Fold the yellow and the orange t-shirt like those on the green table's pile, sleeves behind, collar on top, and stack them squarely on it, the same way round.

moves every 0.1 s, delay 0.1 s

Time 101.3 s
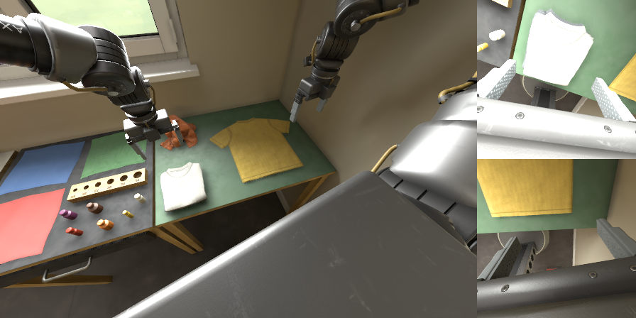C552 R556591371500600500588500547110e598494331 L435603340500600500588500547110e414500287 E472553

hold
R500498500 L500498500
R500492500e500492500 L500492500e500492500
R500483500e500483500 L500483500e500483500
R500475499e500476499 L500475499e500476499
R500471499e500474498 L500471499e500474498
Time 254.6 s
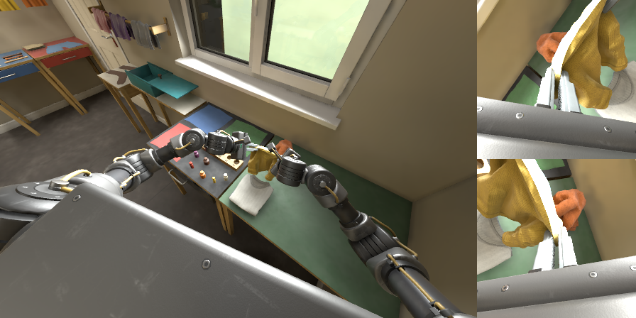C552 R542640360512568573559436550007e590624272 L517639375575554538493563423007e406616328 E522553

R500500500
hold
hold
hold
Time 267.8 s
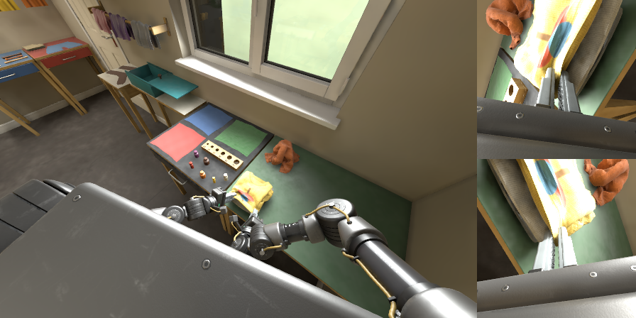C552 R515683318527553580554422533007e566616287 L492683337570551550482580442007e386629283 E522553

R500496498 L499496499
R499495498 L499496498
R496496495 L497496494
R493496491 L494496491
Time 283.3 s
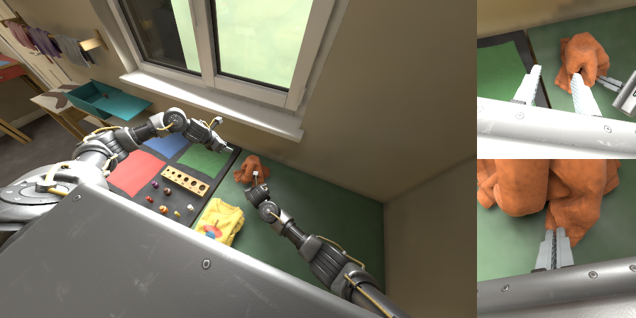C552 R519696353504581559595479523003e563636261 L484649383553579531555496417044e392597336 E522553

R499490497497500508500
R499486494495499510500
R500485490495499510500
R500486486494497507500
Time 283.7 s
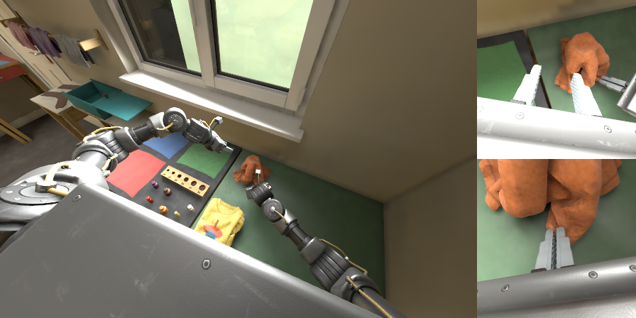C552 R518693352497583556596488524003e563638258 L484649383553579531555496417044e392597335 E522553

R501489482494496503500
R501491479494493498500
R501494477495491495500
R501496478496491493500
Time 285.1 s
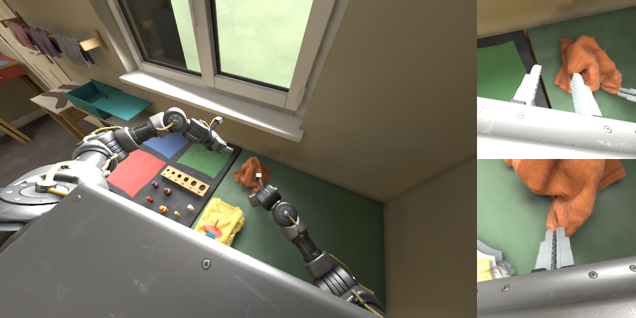C552 R519687338493590544591488540003e564642249 L484649383553579531555496417044e392597336 E522553

B500500496
B500500483
B500500465
R502500500 L503500500 B500500449
R503500500 B500500439
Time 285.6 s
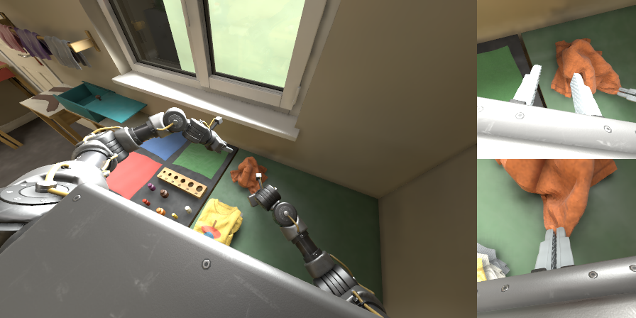C552 R519687338493590544591488540003e565642249 L484649384553579531555496417044e392597336 E522553

B500500434
R501500499 B500500436
B500500443
B500500454
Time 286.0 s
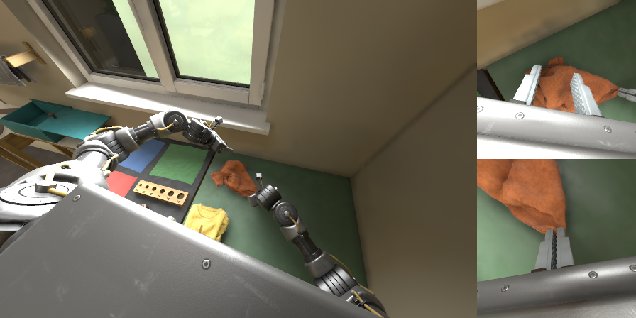C552 R519687338493590543591488540003e564642248 L484649383553579531555496417044e392597335 E522553

B500500471
hold
R498500501 L497499500
hold
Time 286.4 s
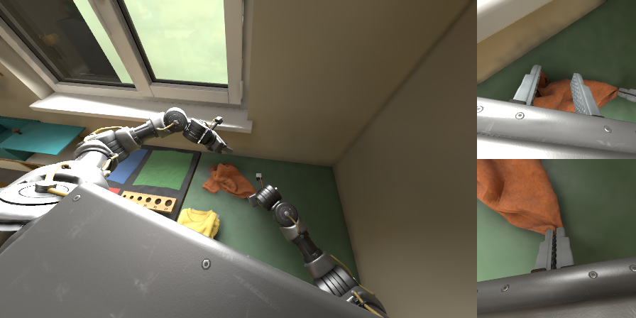C552 R519687338492590544591488540003e564642248 L484649384552579531555496417044e391597336 E522553

hold
L501500499
hold
hold
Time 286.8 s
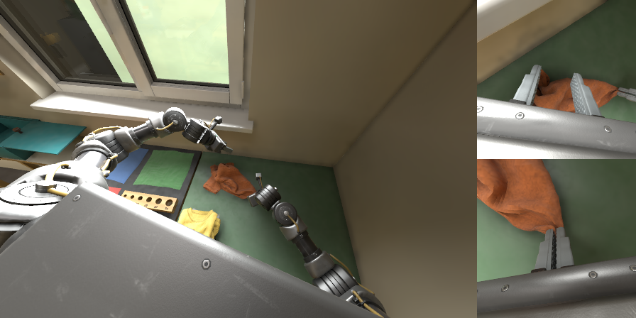C552 R519687338493590544591488540003e564642249 L484649384553579531555496417044e392597335 E522553

hold
hold
L495505497498498501500
L490510493497496503500
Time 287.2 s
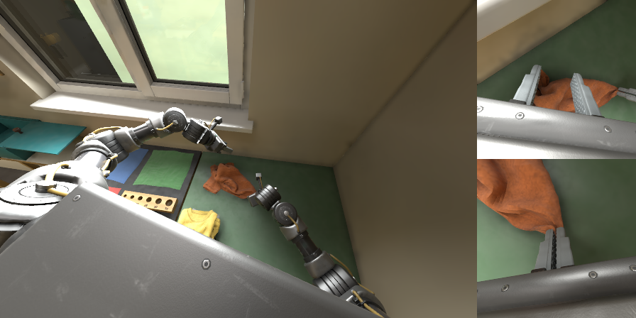C552 R519687338493590544591488540003e564642249 L484649383553579531555496417044e392597335 E522553

L484516489495493504500
L481518488494492505500
L478521486493491505500
L475524485493490506500
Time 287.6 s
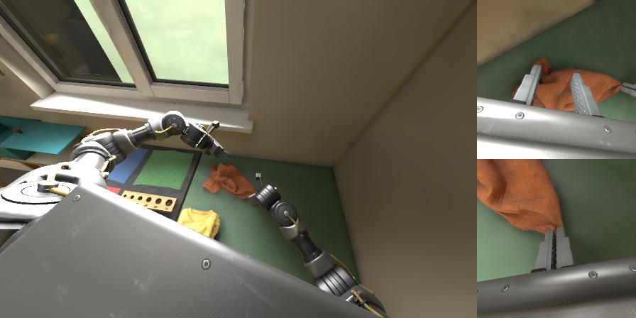C552 R519687338493590544591488540003e564642249 L479654380546583530562494422044e390597334 E522553

L473527483493488507500
L472528482493487508500
L473527482493487507500
L473526483494488507500
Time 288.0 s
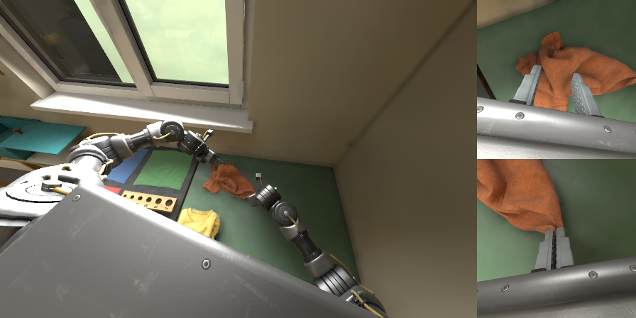C552 R519687338493590544591488540003e564642249 L469664374534590528574493433044e387599331 E522553

L476523485495489506500
L479521486495490506500
L482517489496492505500
L486514491497493504500
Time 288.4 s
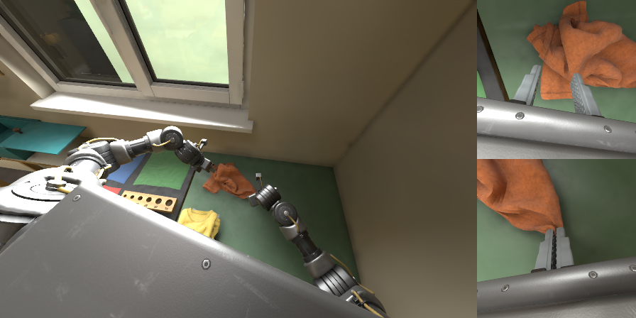C552 R519687338493590544591488540003e564642249 L458675367521594525585495447044e386601328 E522553

L492508495499496503500
L497503497
hold
L500500500
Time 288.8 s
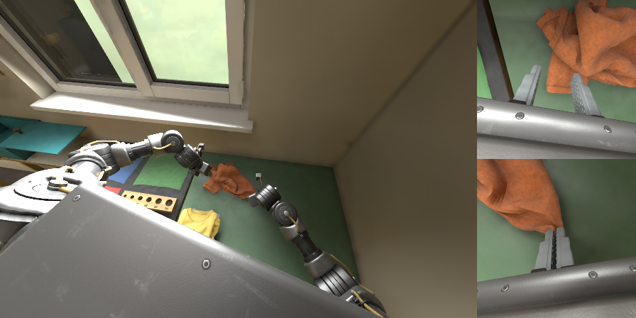C552 R519687338493590544591488540003e564642249 L455677365517595525587497451044e386602327 E522553

hold
L500504500
L500511498499500500500
L499520497
L499526498499501501500
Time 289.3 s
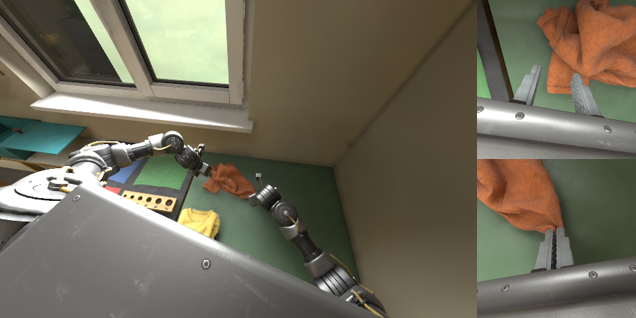C552 R519687338493590544591488540003e564642249 L455679365517596524587497451044e386603327 E522553

L500529499
L501530500
L501528502500500500500
L502524503
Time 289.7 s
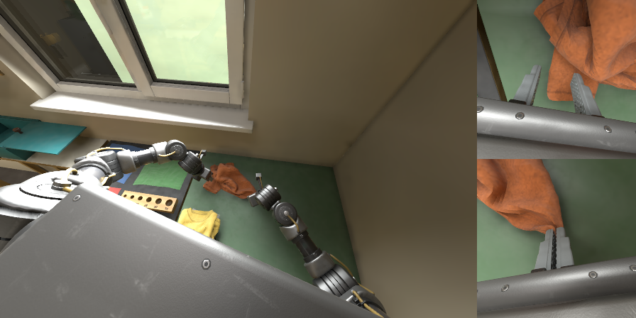C552 R519687338493590544591488540003e564642249 L455690364516596523587497450044e388607324 E522553

L501516503
L501508501
hold
hold
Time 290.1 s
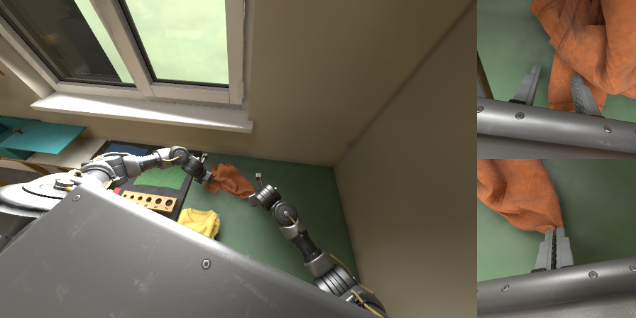C552 R519687338493590544591488540003e564642249 L455697365516596523587497450044e390610323 E522553

hold
L502501499499500499491
L504501498
L503501498499500499500
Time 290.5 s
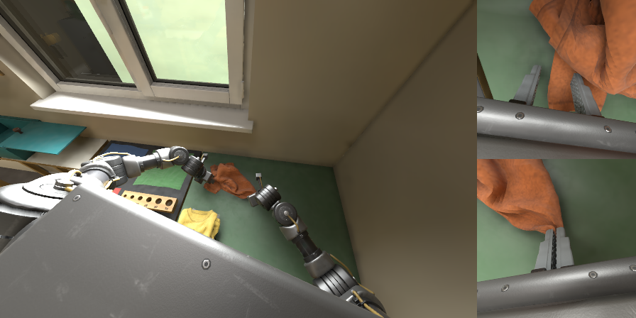C552 R519687338493590544591488540003e564642249 L456697365517596522587496450043e390610323 E522553

hold
hold
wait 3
L502501498500500499490
L504501497499500499500
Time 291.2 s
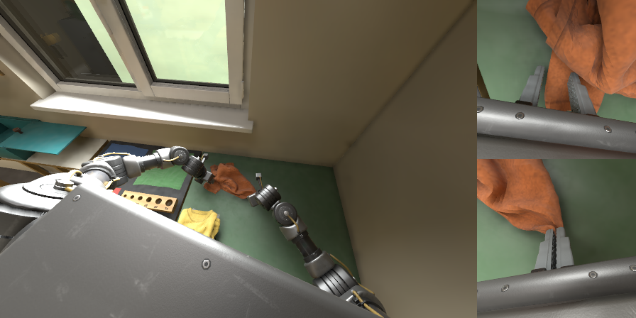C552 R519687338493590544591488540003e564642249 L456697365518596522586495450035e390611323 E522553

L503501498499500499500
hold
L500501500
hold
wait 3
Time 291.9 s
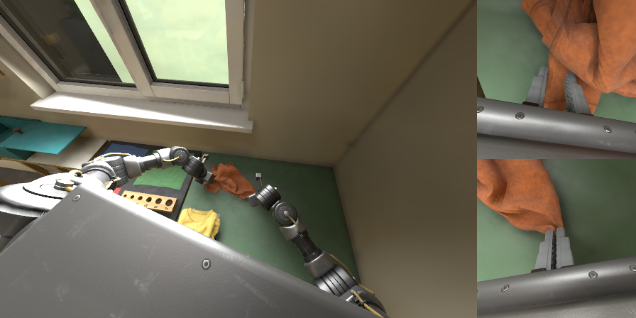C552 R519687338493590544591488540003e564642249 L457697364519596521586494450025e390611323 E522553

L502501499499500498490
L504500498498500497500
hold
hold
hold
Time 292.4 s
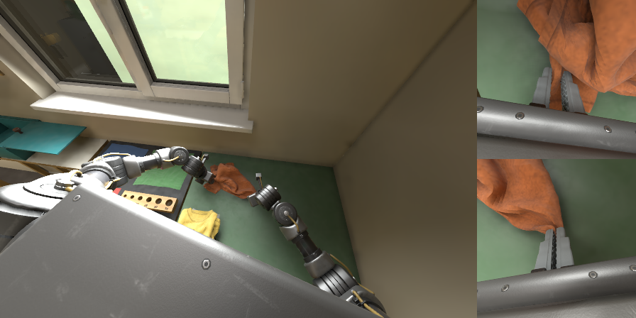C552 R519687338493590544591488540003e564642249 L459697364522596519586490450015e390611323 E522553

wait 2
L501501499499500498493
L502501498498500496493e497497501
L502501499498500497493
hold
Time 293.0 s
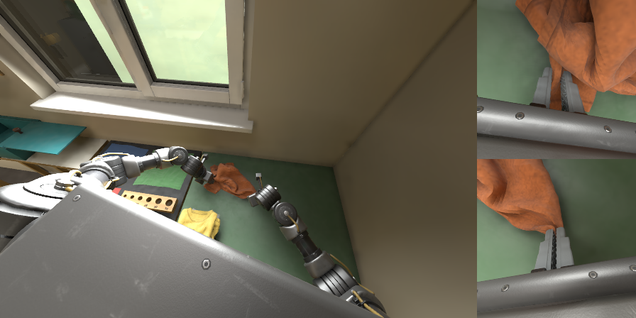C552 R519687338493590544591488540003e564642249 L459697363525595518586487450007e389610323 E522553

L501501500500500500495
hold
hold
hold
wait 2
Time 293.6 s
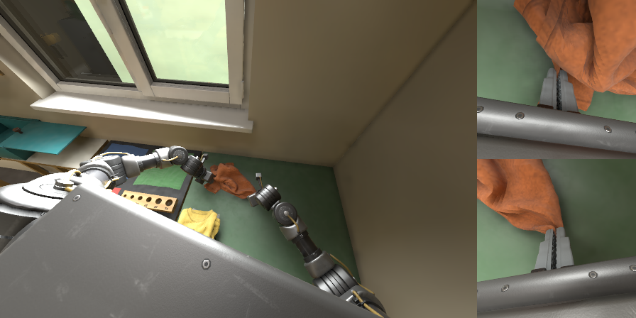C552 R519687338493590544591488540003e564642249 L459697364525595518586486451003e389610323 E522553

R504495502500498498500 L503493499501500499500
R509490504501496496500 L506485498502499499500
R512485505502495495500 L508479498503499499500
R513485504502495495500 L509478499504499499500
R514484505501495495500 L510476499504499498500
